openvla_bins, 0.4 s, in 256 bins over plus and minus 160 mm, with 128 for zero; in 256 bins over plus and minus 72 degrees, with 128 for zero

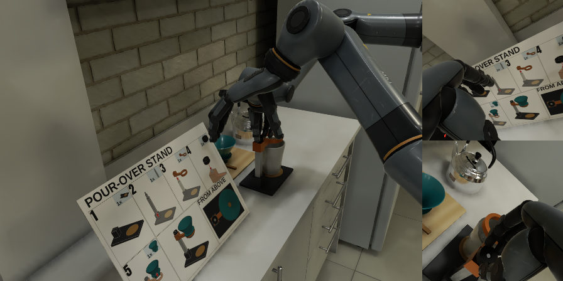R 145 -17 1016, 3 89 45, 43 -42 80, 21, tips 16 28 123, 25 67 125, 6 65 124, -14 60 121. L 71 -18 655, 5 89 45, 97 6 -23, 96, tips 17 13 122, 29 -106 123, 6 -107 125, -18 -107 121. Base. Camera 1466, -5 -89 -45

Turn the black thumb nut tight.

128 128 128 128 125 126 62 126 118 130 129 135 130 128 131 129 128 129 128 128 128 128 128 128 128 255 128 128 128 128 128 128 128 128 128 128 128 128 128 128 128
